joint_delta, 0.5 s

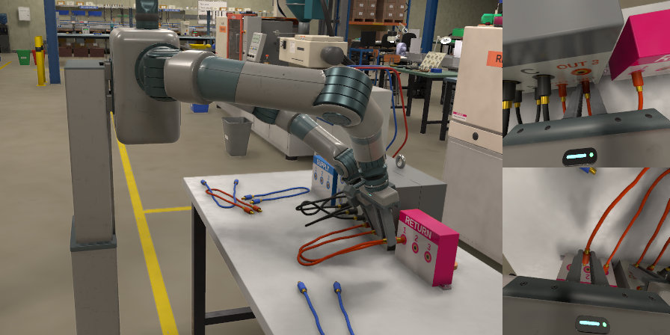R joints 92 48 -125 100 -117 47 -114, 658 -335 971, 34 0 -94, -1 100 0, 17. L joints 71 -11 -106 51 -128 60 -100, 739 -146 910, 48 1 -88, 1 -100 0, 17. Torso joints 892. Base. Camera -98 -1466 1544, 29 92 -28, 96 -29 3

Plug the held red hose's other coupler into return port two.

R500500500500501500498483 L504515488549465506548483 B501500500
